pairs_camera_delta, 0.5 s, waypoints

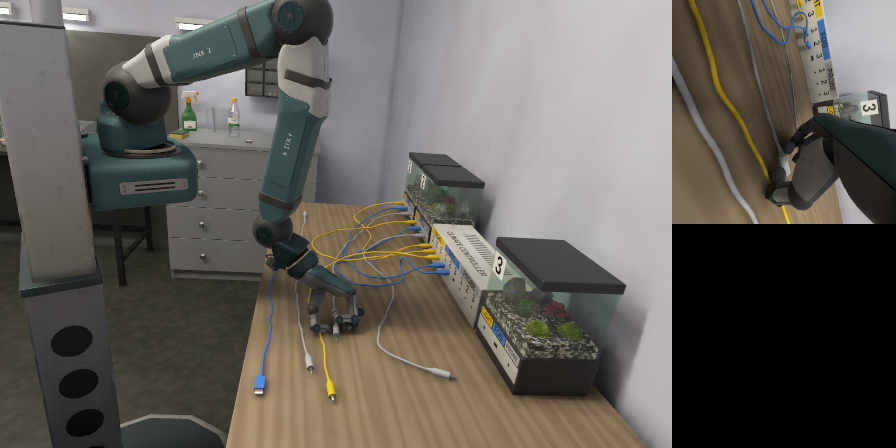R 2 210 838, 7 99 -12, 96 -4 28, 13, tips 17 27 106, 17 66 107, 6 44 74. Base. Camera 491, 8 -93 -35

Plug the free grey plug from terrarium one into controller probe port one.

position x=+0 y=+1 z=+0 rotation rx=+0.0 ry=-0.1 rz=+0.0 grip=-8 thumb thumb_x=+0 thumb_y=+3 thumb_z=+0 index index_x=+1 index_y=-7 index_z=+0 middle middle_x=+0 middle_y=+0 middle_z=+0 | base forward=+0 left=+0 turn_left=+0.0
